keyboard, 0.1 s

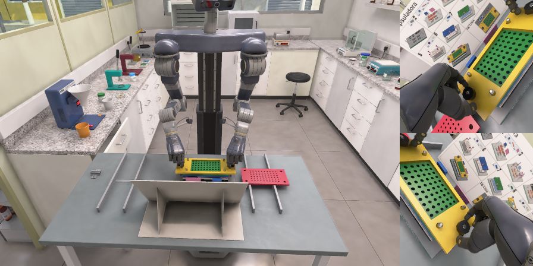R -111 752 950, -1 100 1, 36 1 -93, 23, tips 15 20 124, 15 74 125, 6 43 74, -10 40 65, -21 39 59. L 141 751 940, 1 100 1, 44 -1 90, 23, tips 15 -20 124, 15 -73 125, 7 -43 74, -10 -40 66, -21 -39 59. Base. Camera 854, -1 52 85, 100 2 0

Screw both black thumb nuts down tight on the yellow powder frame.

R> q10 x1 L> r1 q3
